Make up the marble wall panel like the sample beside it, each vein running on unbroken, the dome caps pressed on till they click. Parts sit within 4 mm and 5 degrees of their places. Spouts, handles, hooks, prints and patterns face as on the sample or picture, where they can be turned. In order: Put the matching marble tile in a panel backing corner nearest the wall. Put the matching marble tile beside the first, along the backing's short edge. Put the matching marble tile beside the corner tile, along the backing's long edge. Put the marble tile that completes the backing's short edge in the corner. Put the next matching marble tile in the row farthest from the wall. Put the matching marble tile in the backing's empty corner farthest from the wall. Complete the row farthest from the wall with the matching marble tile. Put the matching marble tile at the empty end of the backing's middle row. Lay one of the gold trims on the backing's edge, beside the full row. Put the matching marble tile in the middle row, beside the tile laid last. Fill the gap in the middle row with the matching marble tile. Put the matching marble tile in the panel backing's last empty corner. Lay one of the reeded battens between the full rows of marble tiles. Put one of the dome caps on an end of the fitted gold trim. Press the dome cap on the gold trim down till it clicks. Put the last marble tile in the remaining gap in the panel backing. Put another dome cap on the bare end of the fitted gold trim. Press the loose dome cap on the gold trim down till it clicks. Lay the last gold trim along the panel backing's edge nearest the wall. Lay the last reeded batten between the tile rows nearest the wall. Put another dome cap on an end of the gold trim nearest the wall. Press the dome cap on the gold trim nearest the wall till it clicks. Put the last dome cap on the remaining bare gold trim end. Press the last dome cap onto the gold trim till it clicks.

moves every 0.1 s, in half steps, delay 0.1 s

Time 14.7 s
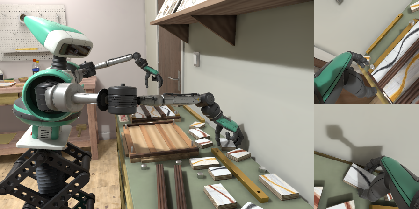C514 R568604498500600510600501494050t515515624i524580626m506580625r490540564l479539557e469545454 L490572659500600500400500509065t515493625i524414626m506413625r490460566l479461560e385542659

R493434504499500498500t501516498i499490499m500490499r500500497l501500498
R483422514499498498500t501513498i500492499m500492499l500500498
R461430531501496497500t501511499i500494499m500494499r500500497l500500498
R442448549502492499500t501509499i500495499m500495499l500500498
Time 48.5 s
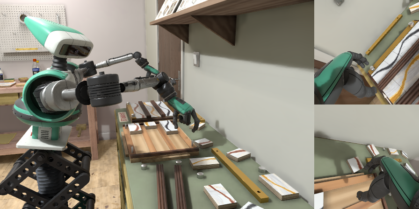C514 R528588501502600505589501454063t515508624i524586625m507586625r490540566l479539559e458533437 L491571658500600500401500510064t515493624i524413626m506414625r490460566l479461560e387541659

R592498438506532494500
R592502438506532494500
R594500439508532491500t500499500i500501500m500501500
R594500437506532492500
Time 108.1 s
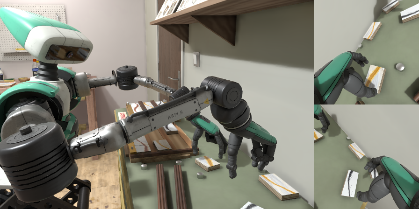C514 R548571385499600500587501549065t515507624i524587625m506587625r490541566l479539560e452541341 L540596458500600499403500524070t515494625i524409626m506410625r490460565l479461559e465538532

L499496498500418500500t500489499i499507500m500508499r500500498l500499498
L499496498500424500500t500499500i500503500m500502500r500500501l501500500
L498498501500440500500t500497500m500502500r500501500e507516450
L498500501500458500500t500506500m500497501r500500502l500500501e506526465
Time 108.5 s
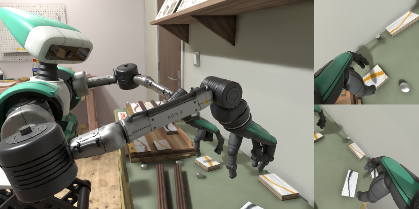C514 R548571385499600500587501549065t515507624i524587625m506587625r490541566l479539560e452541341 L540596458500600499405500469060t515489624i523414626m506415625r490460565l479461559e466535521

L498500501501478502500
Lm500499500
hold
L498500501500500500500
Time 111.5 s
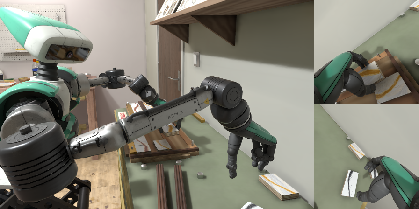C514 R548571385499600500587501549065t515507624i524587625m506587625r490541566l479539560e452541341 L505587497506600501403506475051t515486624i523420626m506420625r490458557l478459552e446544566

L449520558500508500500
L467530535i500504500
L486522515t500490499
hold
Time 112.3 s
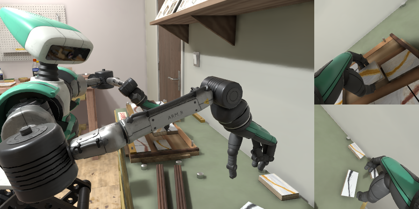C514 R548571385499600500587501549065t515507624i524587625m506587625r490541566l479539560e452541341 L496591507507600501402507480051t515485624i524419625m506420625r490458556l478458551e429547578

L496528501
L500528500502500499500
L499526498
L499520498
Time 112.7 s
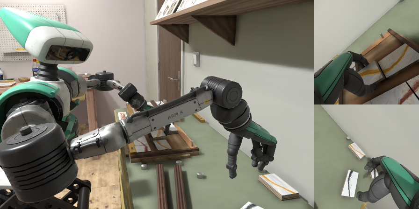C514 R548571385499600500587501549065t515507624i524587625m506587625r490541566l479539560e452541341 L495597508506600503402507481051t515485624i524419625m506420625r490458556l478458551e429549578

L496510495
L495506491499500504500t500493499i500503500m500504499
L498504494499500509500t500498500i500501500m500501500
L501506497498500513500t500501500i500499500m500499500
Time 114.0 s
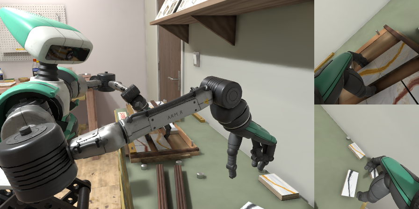C514 R548571385499600500588501548065t515507624i524587625m506587625r490541566l479539560e452541341 L495600506499600502402499481062t515491624i524414625m506414625r490458556l478458551e431550577

R537518539499510503500t500496500i500504500m500504500 L503438522498504501500i500502500r500501502l501502503
R542520541499512503500t500498500i500502500m500501500 L506430546498506501500t500501500r500502506l501503504
R543522545499512503500t500494500i500506500m500506500 L509444577500508500500r500500505l500501504
R544520547498512501500t500499500i500501500m500501500 L514462598500510500500r500501503l500501502
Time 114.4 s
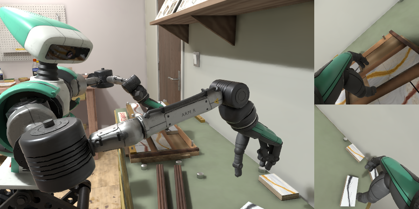C514 R555575392497600499590503543072t515503624i524591625m507590625r490541566l479539560e460540345 L496589511499600501401499483063t515491624i524414625m506414625r490459559l479460554e427545579

R543520545498512501500t500494500i500506500m500506500 L516474610498512501500r500500502l500500502
R543522543498512501500t500498500i500501500m500501500 L514476613498512501500t500501500r500500502
R543522543501510502500t500493500i500506500m500507500 L514476611497512499500r500500502l500500503
R545520543499510503500t500499500i500501500m500502500 L515478608499512498500r500500502
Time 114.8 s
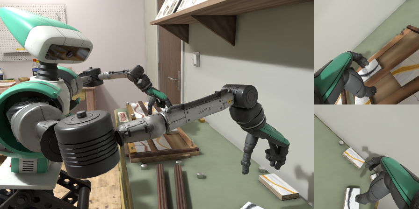C514 R564579401496600498594505535082t515498624i524595625m507595625r490541566l479539560e469539353 L499582532499600501400499491063t515492624i524414625m506414625r490459563l478461557e411545585

R545520543498512501500t500494500i500506500m500507500 L516478606500514500500r500500502
R545522543498512501500t500498500i500502500m500502500 L519476603503516501500t500501500i500499500m500499500r500500502l501500501
R543528543500512500500t500493499i500506500m500507500e538498555 L518476603502514499500
R540534540500510500500t500498500i500502500m500502500 L517478608500512500500r500501501e490494501
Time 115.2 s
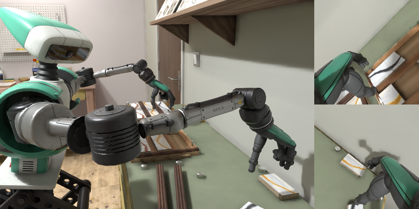C514 R573584410494600498596507527092t515493624i524600625m507601625r490541566l479539560e478540364 L503578555499600501400499501063t515492624i524414625m506414625r490459565l478461559e402545586

R528538529500508500500t500495499i500504499m500505500 L514478607500512500500e500492500
R515542516 L514478598500510500500e510492499
R506528505i500503499 L511484576500508500500
L508486552500506500500
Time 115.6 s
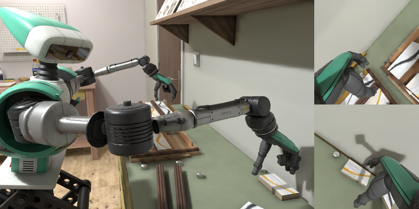C514 R579592417493600498597508522096t515488623i524604624m507605625r490541566l479539560e483541373 L506573577499600500400499509065t515493624i524413625m506414625r490460566l479461559e402544586

R499498498 L504494526
L501498510
hold
hold
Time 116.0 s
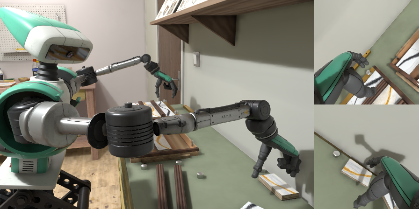C514 R580593417493600498597507522096t515488623i524606624m507606625r490541566l479539560e483542373 L507572584499600500401499511065t515493624i524413625m506414625r490460566l479461559e404543586

hold
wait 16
Rt501500500
Rt520513503i500507497m499504500r500499501
Rt550542496i501517492m499518496r499501520l500499507
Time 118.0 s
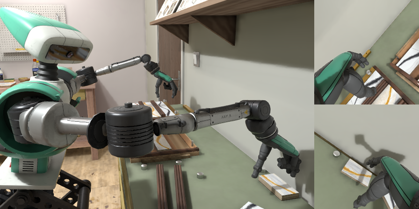C514 R580593417493600498597507522096t516488623i524606624m507606625r490541566l479539560e483542373 L508572584499600500401499511065t515493624i524413625m506414625r490460566l479461559e404543586

Rt559572478i502530480m499528492r495531550l496510531
Rt536589458i502528479m498536484r492584543l486546543
Rt498579455m499525486r493602510l480579521
Rt480549471i501514486m499517488r496576482l484570499
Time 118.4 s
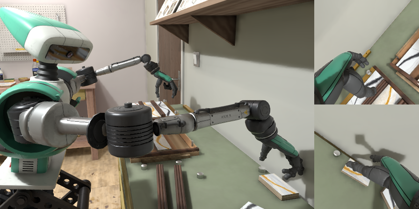C514 R579593416493600498597508522049t581568595i525631610m506633619r484591621l471561601e483542373 L507572584499600500401499511065t515493624i524413625m506414625r490460566l479461559e404543586

Rt482520489i501510490m499514488l490537487 L502500499
Rt494502502i501504496m499500499r500505496l498509493
Rt493493510i502493505m499453510r501482510l501490506
Rt487486515i501486510m499409485r505427508l510454512
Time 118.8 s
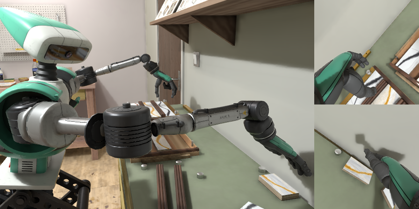C514 R578593416492600498597508522020t561599578i526634607m506635617r483634607l458616592e483542372 L507571584499600500401499511065t515493624i524413625m506414625r490460566l479461559e404543586

Rt477482514i502485510m500411449r507403471l518424487
Rt479485510i502488507m499450439r506426445l517435459
Rt485491503i502488506r503470448l513467453
Rt494496502i501491504m501500488l505496472
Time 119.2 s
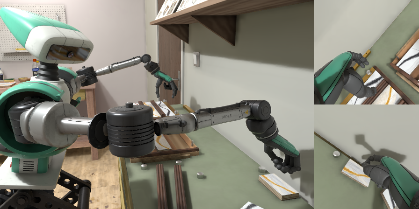C514 R580593417493600498597507522000t537581595i528617618m505540571r490537575l477538572e484542373 L508572584498600500401498511065t515493624i524413625m506414625r490460566l479461559e404543586

Rt498498499m501500496r500500493
R500504500r500501495l500501497
R500518500498500501500r500501496l500500498
R501532497t500499500
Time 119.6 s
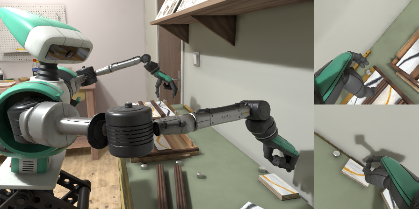C514 R580594417493600498597507522000t533579594i529610622m506540564r490537560l478538555e483542373 L507572584499600500401499511065t515493624i524413625m506414625r490460566l479461559e404543586

R502540499
R500540500
R500534500500502500500
R495528497
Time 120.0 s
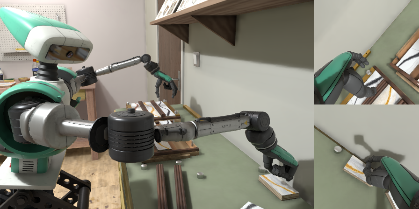C514 R580602416493600497597508522000t533578594i529610622m506540564r490537559l478537554e484545374 L507572584499600500401499511065t515493624i524413625m506414625r490460566l479461559e404543586

R482516495500500500500
R467506494
R460500492
R464494492
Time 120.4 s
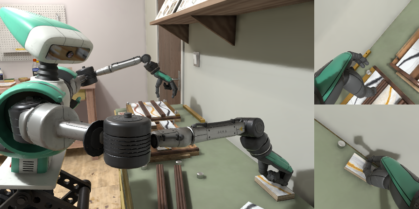C514 R575605416493600497597508521000t533578594i529610621m506540564r490537559l478537554e482546370 L508572584498600500401498511065t515493624i524413625m506414625r490460566l479461559e404543586

R482484495
R497472499
R503460501e501482502
R503454501e501476504
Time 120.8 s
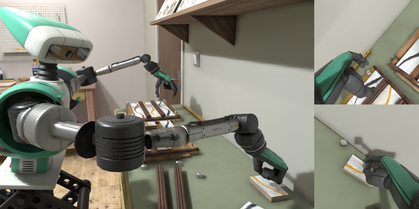C514 R572601415493600497597508521000t533578594i529610622m506540564r490537559l478537554e479545366 L507572584499600500401499511065t515493624i524413625m506414625r490460566l479461559e404543586

R500458500
R498468501
R500484500
R500494500 L500500500
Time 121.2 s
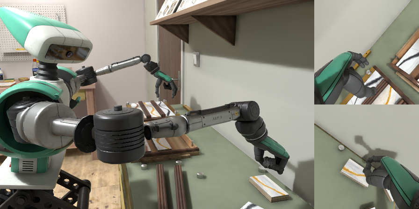C514 R572593415493600497597508521000t533578594i529610622m506540564r490537559l478537554e479541366 L507572584499600500401499511065t515493624i524413625m506414625r490460566l479461559e404543586

hold
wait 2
Rt499492510i499499501m499499506
Rt496467527i497498502m499503528r500501501l500500501
Rt491438531i496497502m500530554r500501503l501500501
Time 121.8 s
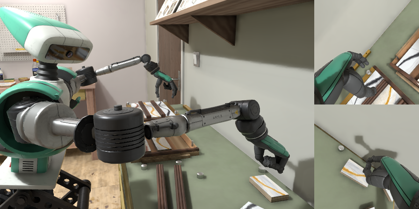C514 R572593415493600497597508521000t533577596i529610622m506539565r490537559l478537554e479541366 L507572584499600500401499511065t515493624i524413625m506414625r490460566l479461559e404543586

Rt486428521i496496502m501553553r500502506l501501503
Rt486444506m501563533l501500502
Rt490464497m501537511l500501504
Rt495482496m500521500l500501503
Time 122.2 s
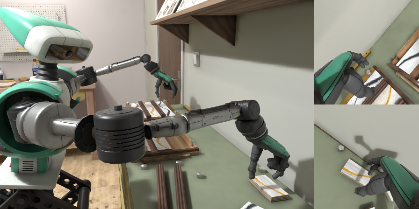C514 R572593415493600497597508521075t520506627i524606624m506585625r490539564l479538557e479541366 L507572584499600500401499511065t515493624i524413625m506414625r490460566l479461559e404543586

Rm500508499r500501501
hold
Rt500501501i500498501m500499500
R503500503m500498500
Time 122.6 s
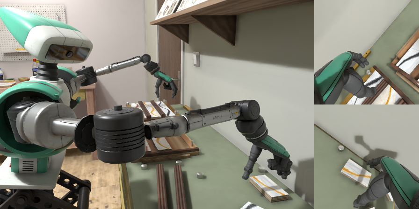C514 R572593415493600497597508521096t515488623i524606624m506606625r490540565l478539560e479541366 L507572584499600500401499511065t515493624i524413625m506414625r490460566l479461559e404543586

R506500505501500497500t500504501i500496501m500496500
R506498506t500504501m500499500
R506498505501500497500t500511503i499494502m500495501r500500499l501500499
R504498507501500496500t500504501i500497500m500497500r500500501l501500500
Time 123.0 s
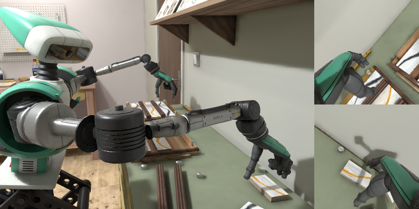C514 R573593416493600498597507521096t515491624i524602625m506603625r490540566l478539560e480541367 L507572584499600500401499511065t515493624i524413625m506414625r490460566l479461559e404543586

R504500505t500503500i500496500m500496500
R504500505i500499499m500497499r500500501
R504500505501500497500t499500499i500498500m500496500
R504500505t499502500i500497500m500495500
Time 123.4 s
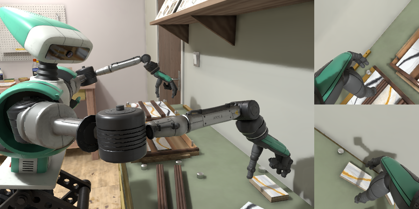C514 R574593417495600498598505521085t516497625i524597626m506599625r490540566l479539560e480541367 L507572584499600500401499511065t515493624i524413625m506414625r490460566l479461559e404543586

R504500505501500497500t500503500i500496500m500495500
R506498506501500496500t500504500m500495500
R506498506i500497500m500495500
R511498507t500503500i500497500m500495500
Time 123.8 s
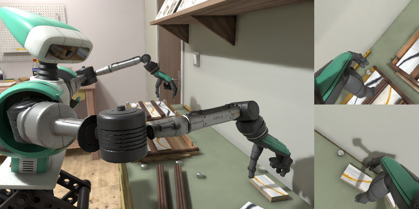C514 R575593418498600499598503521078t515500625i524593626m506593625r490540566l479539560e480541368 L507572584499600500401499511065t515493624i524413625m506414625r490460566l479461559e404543586

R513504507499498498500t500503500i500497500m500496500
R513516507t500503500i500497500
R509524501501500497500t500503500i500497500
R504516501t500503500i500497500
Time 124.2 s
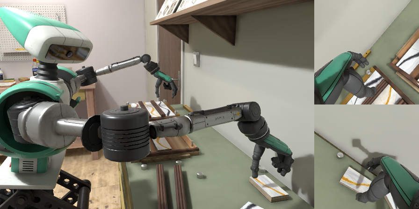C514 R578595420499600499597501522070t515504625i524590626m506588625r490540566l479539560e482542370 L507572584499600500401499511065t515493624i524413625m506414625r490460566l479461559e404543586

Rt500503500i500499500m500497500
Rt500499500m500499500
Rt500501500i500499500m500498500
R498504501t500499500i500501500m500501500
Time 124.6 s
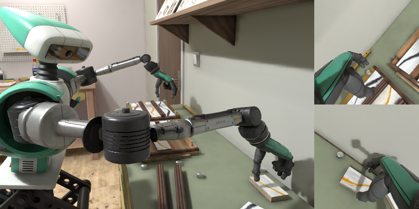C514 R578597420500600500598500522066t515506625i524588626m506586625r490540566l479539560e482543370 L507572584499600500401499511065t515493624i524413625m506414625r490460566l479461559e404543586

R498520501498500501500t500503500i500499500m500499500
R496534501t500509500i500497500m500495499r500500497l500500498
R498538501t500502500i500498500m500498500r499500500l499500500
R497530499t500503500i500496500m500495500
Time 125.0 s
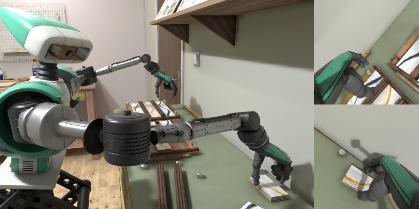C514 R578601420499600499598501522059t515511625i524586626m506583625r490540565l479539559e482545370 L507572584499600500401499511065t515493624i524413625m506414625r490460566l479461559e404543586

R499518498t500503500i500496500m500496501r500500501l500500501
R498508501t500503500m500496500
Rt500503500i500496500
R500500500t500504499i500498499m500497499
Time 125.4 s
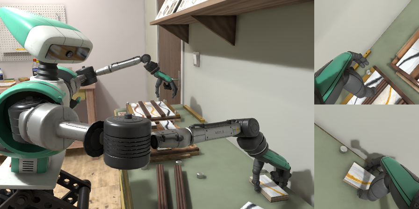C514 R578605420499600499598501522054t515512625i523582626m506580626r490540566l478539560e482546370 L507572584499600500401499511065t515493624i524413625m506414625r490460566l479461559e404543586

Rt501513498i500494499m500493498r500500497l501500498
R500500500t501522496i499491499m500489497
Rt501519497i499492499r500500497l501500497
R498492501i499491499m500488498r500500497l501500497
R498474501t500515498i500492499m500490498r500500497
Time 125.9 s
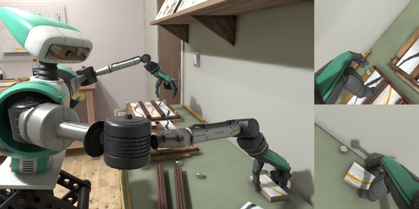C514 R578605420499600499598501522050t516514624i523580625m506579625r490540563l479539557e482546370 L507572584499600500401499511065t515493624i524413625m506414625r490460566l479461559e404543586

R494456506500492500500t500513499i500494500m500492499r500500497l500500498
R481452521500472500500t500511499i500495500r500500497l500500498e495484489
R466462534500454500500t500509499i500496500m500494499l500500498e491490484
R457480543500442500500t499508499i500497500r500501497l500501498e494498487
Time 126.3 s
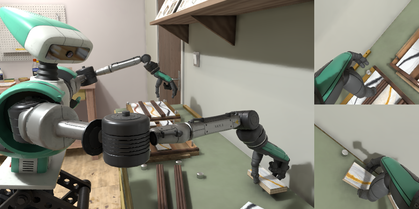C514 R576598422499600499595501530050t516513624i524579625m506579625r490540560l479539554e481544369 L507572584499600500401499511065t515493624i524413625m506414625r490460566l479461559e404543586

R454492548501436502500t499507499m500495499
R452500548501434502500l500501499
R452502548501434502500i500498499r499502500l500501500
R452500548501434502500t501508499
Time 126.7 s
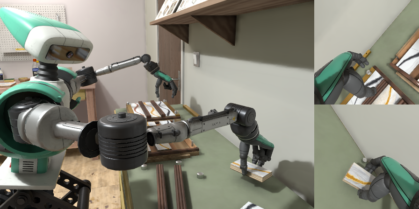C514 R567596431499600498573502568051t515513624i524579626m506579625r490541557l479540552e481545367 L507572584499600500401499511065t515493624i524413625m506414625r490460566l479461559e404543586

R453500550501434502500t501509500l500501500
R453500550503434501500t501510499i499497500m500494499e515510527
R450500549502434499500r500501499l500501499e515506529
R452498548500434500500
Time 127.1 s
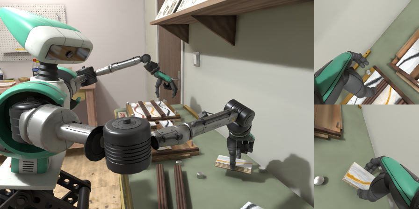C514 R557596441499600499534501594051t515513624i524580625m506579625r490542557l478541552e483548371 L507572584499600500401498511065t515493624i524413625m506414625r490460566l479461559e404543586

R450500549500434500500i500496500
R452500548501434502500
R454504548501436502500
R457514545500440500500
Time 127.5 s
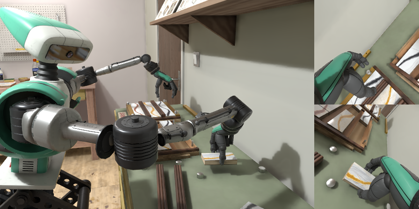C514 R547596451500600499487501599051t516513624i524579625m506579625r490543557l478542552e486550379 L507572584498600500401498511065t515493624i524413625m506414625r490460566l479461559e404543586

R465528536500452500500t500508500i500497500
R479536521498472501500e507510529
R492538507t500505500i500498500m500496499e502508514
R500526500500498500500t500501500i500499500m500499500e499506503
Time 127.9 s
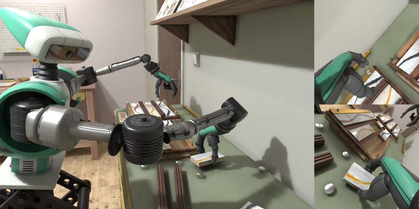C514 R540601459500600499454501589051t515513625i524579625m506579625r490543557l478542552e489553389 L507572584499600500401499511065t515493624i524413625m506414625r490460566l479461559e404543586

R500514500t500500499i500501500m500501500
Rt500499500i500502500m500502500
Rt500499500i500503500m500503500
Rt500498500i500503500m500503500
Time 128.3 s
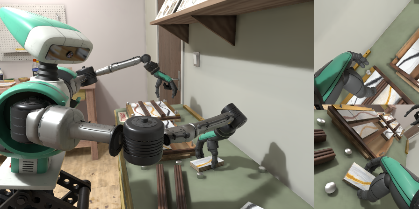C514 R540605459500600499453501588054t515511624i524580625m506580626r490543557l478542552e489554389 L507572584499600500401499511065t515493624i524413625m506414625r490460566l479461559e404543586

Rt500496500i500505500m500505500r500499502l500499502
Rt500497500r500498506l500499503
Rr500499504l501498505
R497492499l500499503 L502500493500502500500
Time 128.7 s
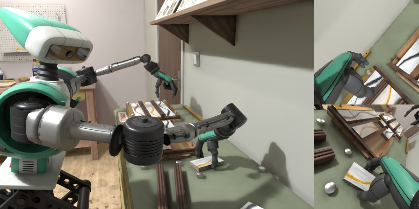C514 R540605459500600499453501589062t515508624i524585625m506585626r490542559l478541553e489554389 L507572584499600500401499511065t515493624i524413625m506414625r490460566l479461559e404543586

R497474499r500500502l500500503 L506502473500506500500
R501454489500506500500l500500502 L513506448502512499500
R504442465500520500500r500500502 L520508423502518499500
R508442437500536500500m500501500r500500502l501500501 L525510404500522500500
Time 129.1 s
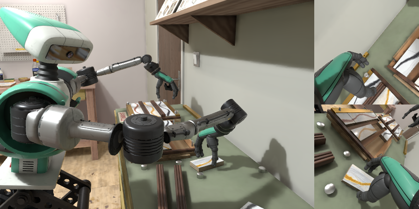C514 R540600459500600499455501589063t515507624i524586625m506586626r490541563l478540557e489552388 L509572579499600501401499516065t515493624i524413625m506414625r490460566l479461559e405544586

R509452414500550500500r500500502l501500501 L527510393499524498500
R511462400502558499500e453480397 L526510389499524498500e543496489
R510466398502562499500r500499501l500499501 L527512391500524500500
R510464398501562502500r500499501 L529510390500526500500
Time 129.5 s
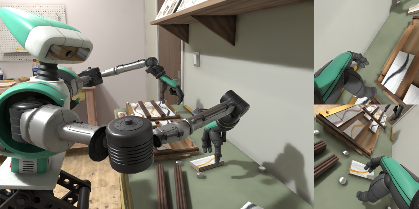C514 R542590442500600499486501599064t515507624i524586625m506586626r490541565l479540559e482548370 L514575557499600501405499532065t515493624i524413625m506414625r490460566l479461559e413544584

R510466398501560502500l500499501 L529514390500526500500
R512464398500560500500 L529512390499524498500
R510466398500560500500 L527512391499524498500e559498473
R510466398500562500500e442484449 L527512391498524501500e563496466
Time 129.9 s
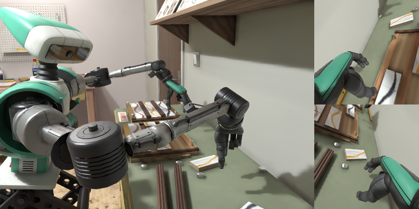C514 R544583421499600500530501595064t515507624i524586625m506586626r490540566l478539560e470545353 L520578535499600501413499548065t515493624i524413625m506414625r490460566l479461559e425545580

R510466398500562500500 L527512393498524501500e565500461
R511462400500560500500 L529512390499524498500e565504454
R508470405498556501500 L527516391499526498500e564506451
R509470415498550501500 L529512390499526498500
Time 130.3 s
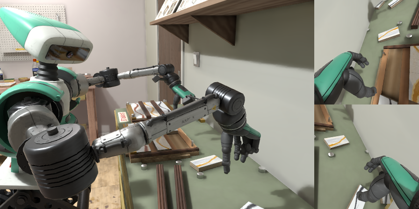C514 R546576400499600500568500573064t515507624i524586625m506586626r490540566l478539560e458543344 L526580512499600501422499563065t515493624i524413625m506414625r490460566l479461559e439544572

R506480431500540500500 L527512393500524500500
R504486453500526500500 L527512391500524500500
R501494477500512500500 L527512391499524498500
L529514390499524498500t500501500m500499500e552504419
